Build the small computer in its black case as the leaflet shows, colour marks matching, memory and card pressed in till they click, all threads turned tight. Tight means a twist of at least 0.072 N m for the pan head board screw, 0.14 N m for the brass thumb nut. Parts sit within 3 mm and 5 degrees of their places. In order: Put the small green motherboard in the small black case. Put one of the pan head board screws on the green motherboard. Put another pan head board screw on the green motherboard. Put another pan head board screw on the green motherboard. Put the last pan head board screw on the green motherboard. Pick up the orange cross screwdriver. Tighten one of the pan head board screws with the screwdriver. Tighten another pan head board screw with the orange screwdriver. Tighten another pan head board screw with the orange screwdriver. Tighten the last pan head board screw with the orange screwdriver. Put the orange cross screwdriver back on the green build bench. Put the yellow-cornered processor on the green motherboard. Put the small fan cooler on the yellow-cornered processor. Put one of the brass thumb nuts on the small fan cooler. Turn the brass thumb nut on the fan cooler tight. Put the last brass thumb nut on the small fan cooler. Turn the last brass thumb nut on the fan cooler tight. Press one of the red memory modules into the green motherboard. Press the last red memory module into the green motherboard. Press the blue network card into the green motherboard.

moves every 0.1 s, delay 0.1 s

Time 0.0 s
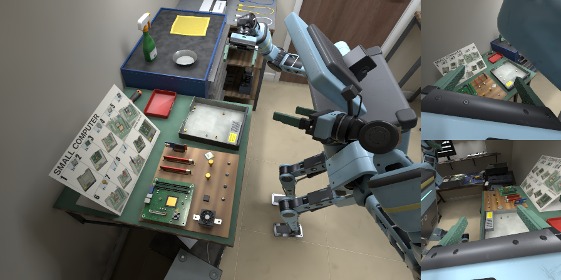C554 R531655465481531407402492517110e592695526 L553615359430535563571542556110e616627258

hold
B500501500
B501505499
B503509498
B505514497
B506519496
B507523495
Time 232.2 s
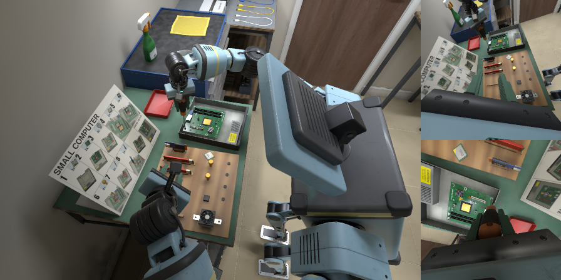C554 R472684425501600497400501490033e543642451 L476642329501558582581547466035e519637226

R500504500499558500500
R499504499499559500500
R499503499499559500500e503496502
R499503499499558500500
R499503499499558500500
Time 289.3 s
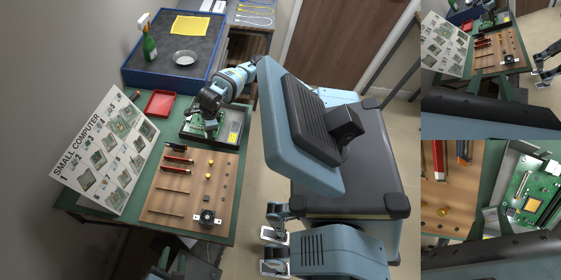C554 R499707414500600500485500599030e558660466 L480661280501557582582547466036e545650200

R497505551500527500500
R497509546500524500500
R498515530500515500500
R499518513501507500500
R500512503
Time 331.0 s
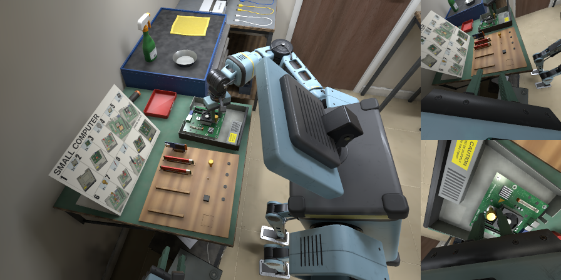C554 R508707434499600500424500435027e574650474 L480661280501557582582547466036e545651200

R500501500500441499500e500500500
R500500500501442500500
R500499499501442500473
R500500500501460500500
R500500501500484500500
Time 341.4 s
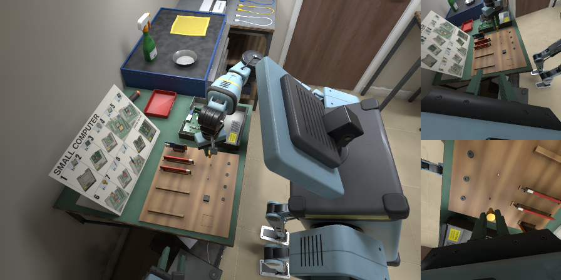C554 R500702386500600500410500456019e543646451 L480661280501557582582547466036e545651200

R487494553501473500500
R487495553501472500500
R487495552501472500500
R488495551501472500500e518500515
R488495552501472500500
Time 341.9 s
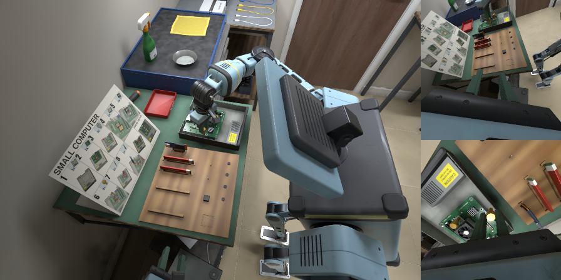C554 R493699414500600500444500417019e554648462 L480661280501557582582547466036e545651200

R487495551500472500500
R488498549500473500500
R489501546501475501500
R493510531501483501500
R496517513501492500500
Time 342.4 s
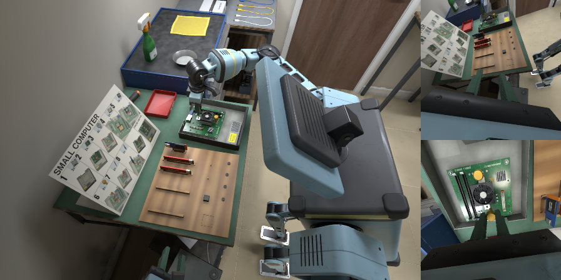C554 R487700439500600499485499401019e559651466 L480661280501557582582547466036e545650200

R498512504501497500500
hold
hold
hold
hold
hold
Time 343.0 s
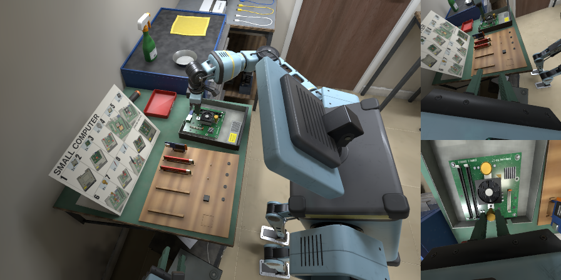C554 R487703440500600500488500401019e559652466 L480661280501557582582547466036e545650200

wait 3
R501502499
R502504499
R502505500
R500504500
R500504500
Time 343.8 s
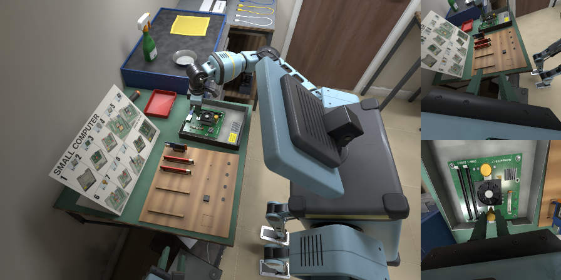C554 R487705439500600500488500401019e559653467 L480661280501557582582547466036e545650200

R500504500
R500505500
R500505500
R500505500
R500504500
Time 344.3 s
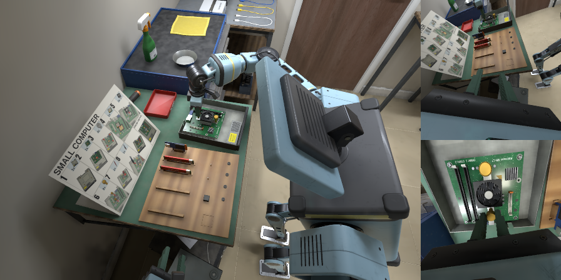C554 R487707439500600500488500401019e559654467 L480661280501557582582547466036e545650200

hold
hold
R500501499499524500500e500498500
R500501499499548500500
R500501499499557500500
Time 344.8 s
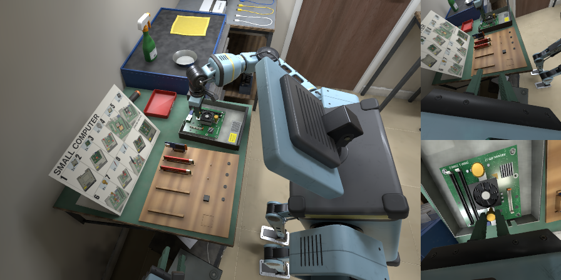C554 R487708439500600500455500411019e559654467 L480661280501557582582547466036e545651200

R501501500499558500500e500498500
R501501500499557500500
R501501500499558500500
R501501500499558501500e502497501
R501501500499558501500
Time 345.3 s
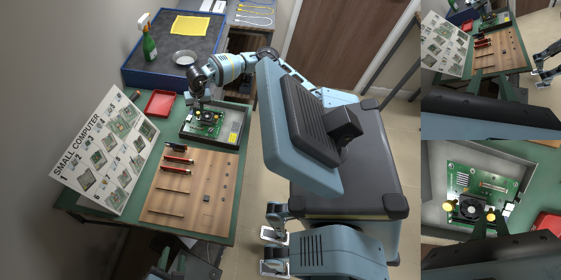C554 R487708439500600501400500498019e559653467 L480661280501557582582547466036e545650200

R501501500499558500500
R501501500499558500500
R502501500499558500500
R502501500499558500500e502496501
R502501500499558500500
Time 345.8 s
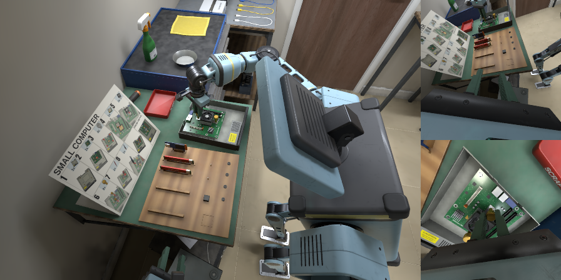C554 R487708439499600501452499588019e559652467 L480661280501557582582547466036e545650200

R502501500499558500500
R502501499498558499500
R502501499498558499500e500497500
R502501499498558500500
R502501499498558500500
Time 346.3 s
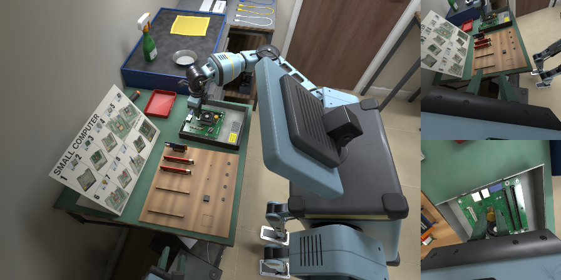C554 R487708440500600501556499583019e559651466 L480661280501557582582547466036e545651200

R502501499498557500500
R502500499498557500500e501498501
R502500498499558500500
R502500498499558500500
R502500498498558500500e501497500 Le500501500
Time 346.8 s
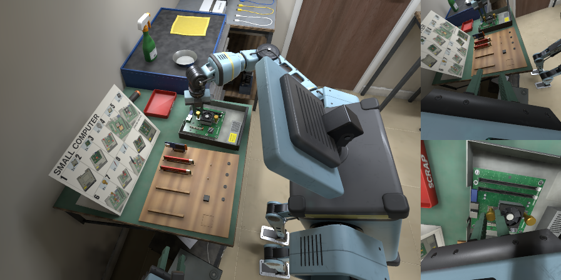C554 R487708440500600501600500490019e559650466 L480661280501557582582547466036e545650200

R501500498499554501500
R501500498499534500500
hold
R501500498499502500500
hold
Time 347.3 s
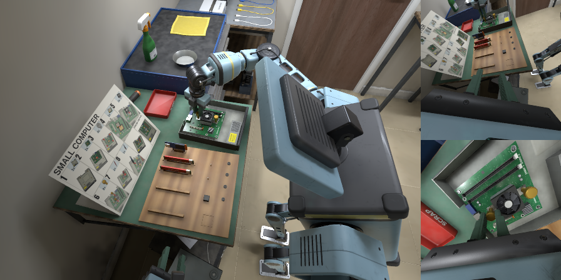C554 R487708440500600500581500442019e559649466 L480661280501557582582547466036e545651200

hold
R500500500500500500500
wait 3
R500500500500500500510
R500500500500500500508
R500500500500498500500
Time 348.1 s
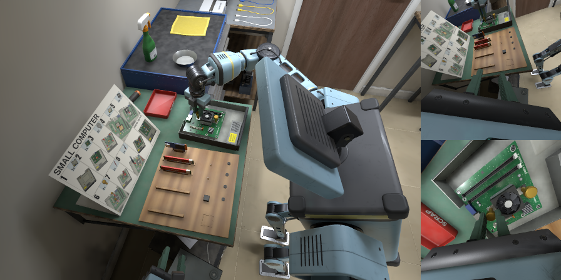C554 R487708440500600500581500441029e559649466 L480661280501557582582547466036e545651200

R500500499500482500500
R501499499500462500500
R501500499500450500500
R500500500500445500500
R500500500501444500500e500500501
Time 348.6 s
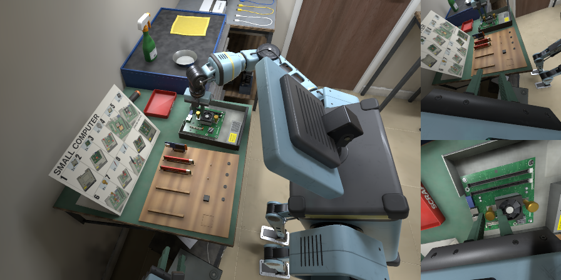C554 R487708439500600500600500496027e559651466 L480661280501557582582547466036e545651200

R500500500501443500500
R500500500501443500500
R500500500500444500500
R500500500500444500500e499500500
R500500500501444500500
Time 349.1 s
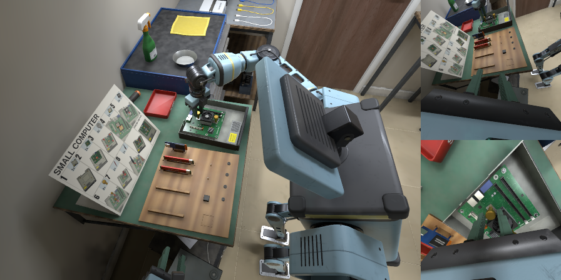C554 R487708439500600500553500585027e559651467 L480661280501557582582547466036e545651200

R500499500501443500500
R500500500500443500500
R500501500500443500500e499502500
R500500500501444500500
R500500500501444500500
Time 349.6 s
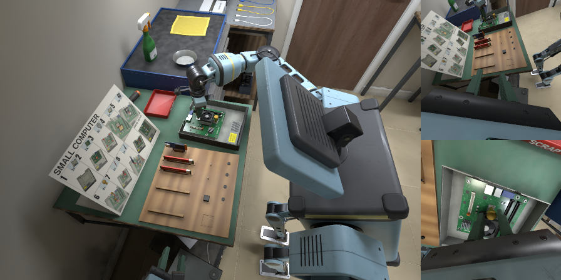C554 R487708439500600500451500587027e559652467 L480661280501557582582547466036e545651200

R500500500500443500500e500499500
R500500500500443500500
R500500500500444500500
R500501500501444500500
R500499500501444500500
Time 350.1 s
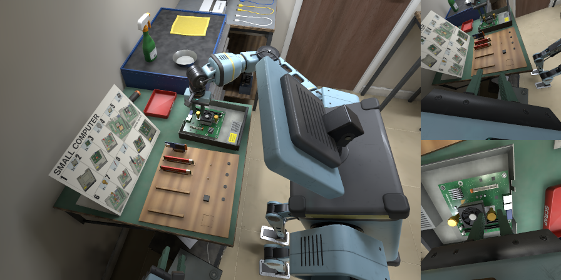C554 R487708439500600500400500500027e559653467 L480661280501557582582547466036e545650200

R500500500501443500500
R500500500500443500500e500498500
R500500500500444500500
R500500500501444500500
R500500500501458500500
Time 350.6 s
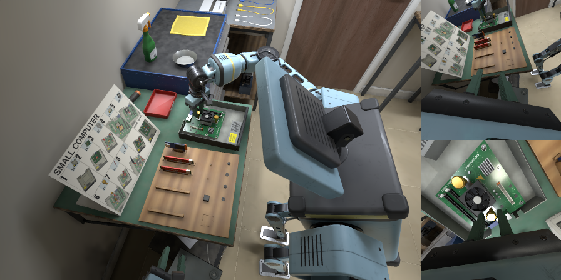C554 R487708439500600499451499413027e560654467 L480661280501557582582547466036e545651200

R500500500500481500500
hold
hold
R500500500500500500473
hold
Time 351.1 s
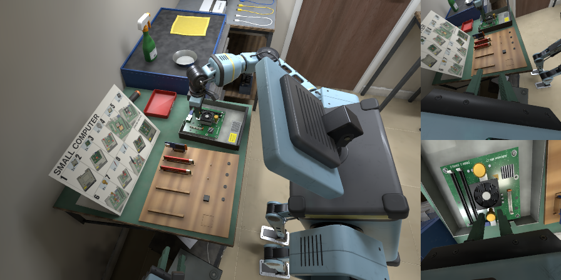C554 R487708439500600499477499403027e560654467 L480661280501557582582547466036e545651200

hold
hold
hold
R499500500500516500500
R499500500500540500500
R499500500500554500500e501497500
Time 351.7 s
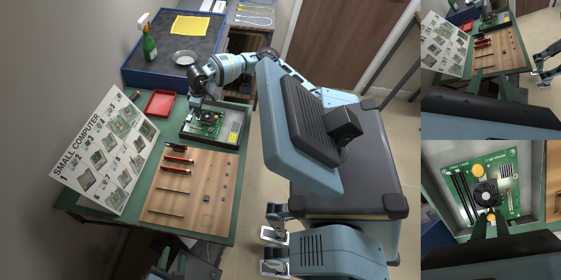C554 R487708439500600500460500408019e559654467 L480661280501557582582547466036e545651200

R500500500499558500500
R500500500499559500500
R500500501499559500500e500498500
R500500501499560500500
R501500501499560500500
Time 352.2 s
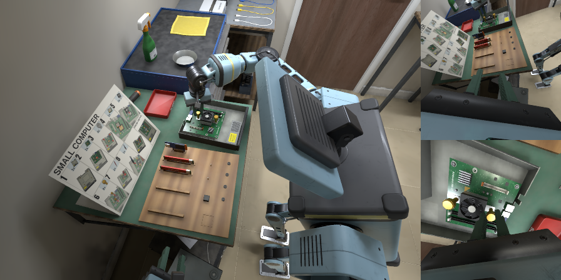C554 R487708439500600500400500493019e559653467 L480661280501557582582547466036e545651200

R501500501499559500500e502498501
R502500501500559500500
R502500501500560500500
R502500501499559500500e502497501
R503500500499559500500
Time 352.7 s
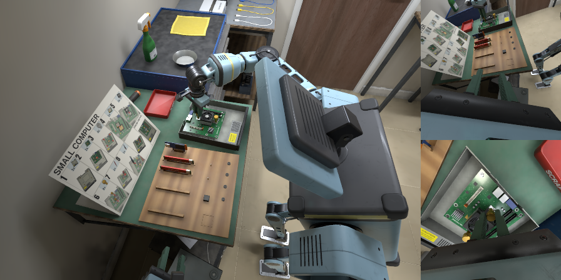C554 R487708439500600500450500586019e559652467 L480661280501557582582547466036e545651200

R503500500499559499500
R503500500499559499500
R503500499499560499500e500496500
R503500499498559499500
R503500498498559500500
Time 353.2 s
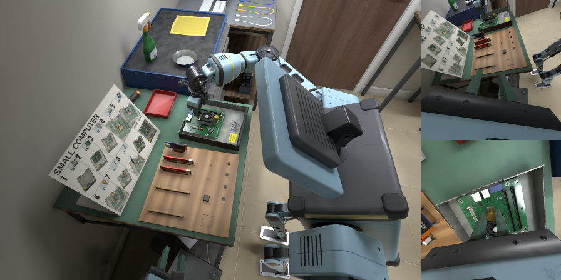C554 R487708440500600501556499583019e559651466 L480661280501557582582547466036e545651200

R503500498498559500500
R503500498498559500500e501498501
R502500497498558500500
R502500497498559500500
R501500497499544500500
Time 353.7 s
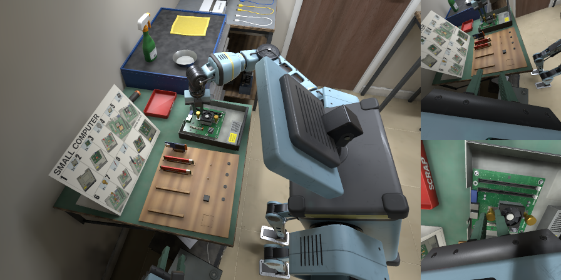C554 R487708440500600501599500488019e559650466 L480661280501557582582547466036e545650200

R501500497499520500500e500497500
hold
hold
R500500500500500500500
hold
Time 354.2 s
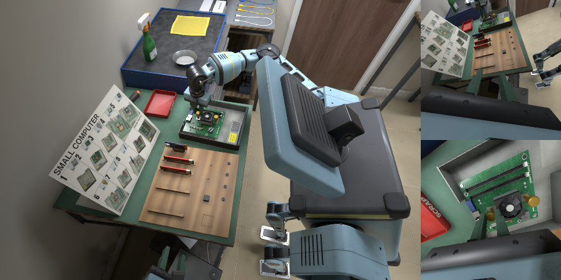C554 R487708440500600501591500459019e559649466 L480661280501557582582547466036e545650200

hold
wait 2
R500500499500500500510
R500500499500500500507
hold
hold
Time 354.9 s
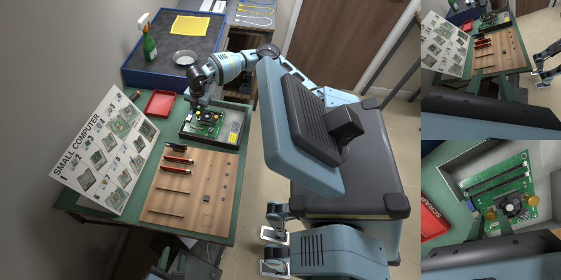C554 R487708440500600501591500459026e559649466 L480661280501557582582547466036e545650200

R500500500499490500500
R500500499499470500500
R501500499500455500500
R501500499501448500500
R500500500501445500500e500500500
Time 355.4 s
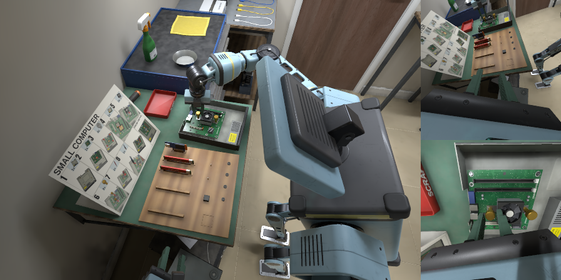C554 R487708439500600500599500517026e559651467 L480661280501557582582547466036e545650200

R500500500501444500500
R500500500501444500500
R500500500500444500500
R500500500500444500500e499501500
R500500500501444500500
